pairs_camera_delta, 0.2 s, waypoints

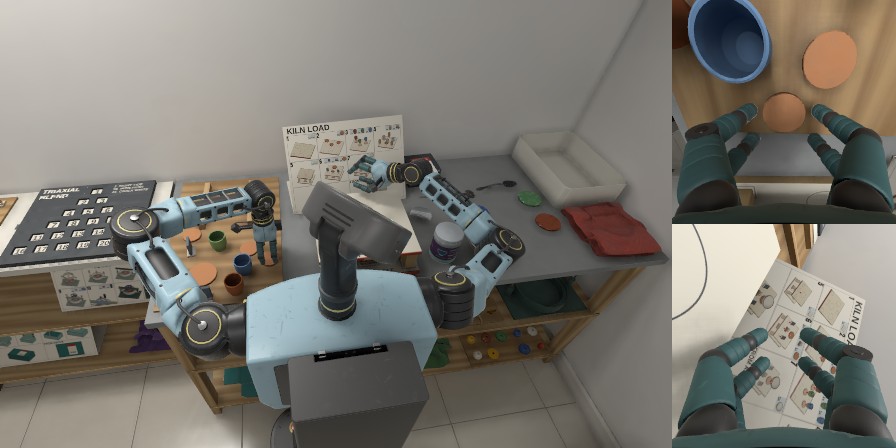R 69 -159 1199, -74 -5 67, -39 -78 -49, 32, tips 19 -24 131, 19 25 131, -19 24 131, -19 -24 131. L -206 82 1126, -2 70 71, -15 -71 69, 56, tips 18 36 131, 19 -36 131, -19 -36 131, -19 36 131. Base. Camera 918, 2 -70 -72

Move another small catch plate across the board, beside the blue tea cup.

R: position x=+0 y=+0 z=+0 rotation rx=+0.0 ry=+0.0 rz=+0.0 grip=-1 thumb thumb_x=+0 thumb_y=+0 thumb_z=+0 index index_x=+0 index_y=+0 index_z=+0 middle middle_x=+0 middle_y=+0 middle_z=+0 ring ring_x=+0 ring_y=+0 ring_z=+0 | L: position x=+0 y=+0 z=+0 grip=+1 thumb thumb_x=+0 thumb_y=+0 thumb_z=+0 index index_x=+0 index_y=+0 index_z=+0 middle middle_x=+0 middle_y=+0 middle_z=+0 ring ring_x=+0 ring_y=+0 ring_z=+0 | base forward=+0 left=+0 turn_left=+0.0
